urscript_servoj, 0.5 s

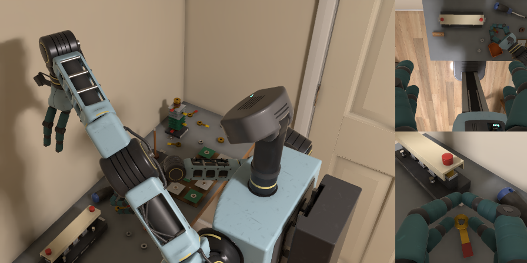R joints 16 31 -36 103 47 -38 75, 541 -52 64, 59 63 -51, 73 -68 0, 0, tips 19 -5 131, 19 8 130, -19 17 131, -19 -17 131. L joints 144 2 -138 39 -26 111 -65, 505 119 514, 0 0 -100, 0 -100 0, 112, tips 19 66 131, 19 -66 131, -19 -66 131, -19 66 131. Torso joints 705. Base. Camera -214 786 1302, 38 -67 -64, -86 -51 3
servoj([0.2823, 0.5475, -0.6345, 1.7989, 0.8253, -0.6697, 1.3167]) # right
rq_move(255) # right
set_thumb([0.019, -0.005, 0.131]) # right
set_index([0.019, 0.008, 0.130]) # right
set_middle([-0.019, 0.017, 0.131]) # right
set_ring([-0.019, -0.017, 0.131]) # right
servoj([2.5126, 0.0299, -2.4128, 0.6836, -0.4549, 1.9377, -1.1312]) # left
rq_move(0) # left
set_thumb([0.019, 0.066, 0.131]) # left
set_index([0.019, -0.066, 0.131]) # left
set_middle([-0.019, -0.066, 0.131]) # left
set_ring([-0.019, 0.066, 0.131]) # left
set_torso([0.705])
set_base([0.000, 0.000, 0.0000])

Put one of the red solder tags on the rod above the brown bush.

servoj([0.0005, -0.0026, -0.4141, 1.8181, -0.3508, -0.8246, 1.9597]) # right
set_thumb([0.019, -0.003, 0.130]) # right
set_index([0.019, 0.003, 0.129]) # right
set_middle([-0.019, 0.010, 0.129]) # right
set_ring([-0.019, -0.010, 0.129]) # right
servoj([2.5109, 0.0283, -2.4131, 0.6811, -0.4556, 1.9375, -1.1318]) # left
set_base([0.000, 0.000, 0.0001])
